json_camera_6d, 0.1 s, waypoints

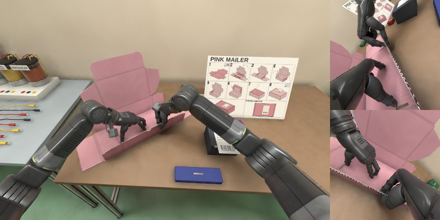R -26 64 641, -14 82 56, -54 -54 65, 0, tips 17 27 123, 21 39 121, 5 40 121, -10 43 57, -22 41 51. L -145 106 653, 1 70 71, -81 43 -41, 96, tips 16 11 123, 23 -102 126, 6 -105 125, -10 -40 66, -21 -39 60. Base. Head 0 42. Camera 544, 0 -72 -69
{"right": {"position": [-0.026, 0.064, 0.641], "rotation": [-0.831, 0.208, -0.516, -0.537, -0.540, 0.648], "gripper": 0.000, "thumb": [0.017, 0.027, 0.123], "index": [0.021, 0.039, 0.121], "middle": [0.005, 0.040, 0.121], "ring": [-0.010, 0.043, 0.057], "little": [-0.022, 0.041, 0.051]}, "left": {"position": [-0.145, 0.106, 0.653], "rotation": [0.593, 0.572, -0.568, -0.806, 0.426, -0.412], "gripper": 0.096, "thumb": [0.016, 0.011, 0.123], "index": [0.023, -0.102, 0.126], "middle": [0.006, -0.105, 0.125], "ring": [-0.010, -0.040, 0.066], "little": [-0.021, -0.039, 0.060]}, "base": [0.000, 0.000, 0.000], "head": [-0.001, 0.734]}

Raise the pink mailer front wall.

{"right": {"position": [-0.024, 0.072, 0.646], "rotation": [-0.835, 0.209, -0.509, -0.523, -0.589, 0.616], "gripper": 0.000, "thumb": [0.021, 0.064, 0.107], "index": [0.018, 0.031, 0.116], "middle": [0.004, 0.030, 0.114], "ring": [-0.010, 0.043, 0.056], "little": [-0.022, 0.042, 0.051]}, "left": {"position": [-0.145, 0.108, 0.654], "rotation": [0.594, 0.567, -0.571, -0.805, 0.426, -0.413], "gripper": 0.092, "thumb": [0.016, 0.005, 0.125], "index": [0.023, -0.101, 0.126], "middle": [0.006, -0.102, 0.125], "ring": [-0.010, -0.040, 0.065], "little": [-0.021, -0.039, 0.059]}, "base": [0.000, 0.000, 0.000], "head": [0.012, 0.728]}
